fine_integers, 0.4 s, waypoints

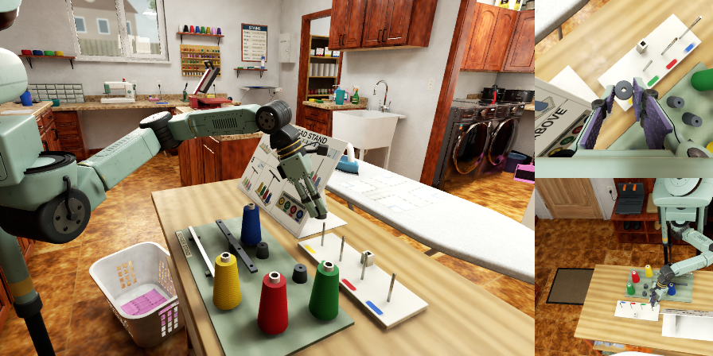R 793 -115 129, 37 -33 -87, -66 -75 0, 28. Base. Camera 383 -638 448, 42 83 -36, 89 -45 2
79345,-11470,12893,26888,-10100,7055,2821,0,0,0

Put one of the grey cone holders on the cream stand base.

79868,-12328,12393,26876,-10081,7145,11,-20,10,4
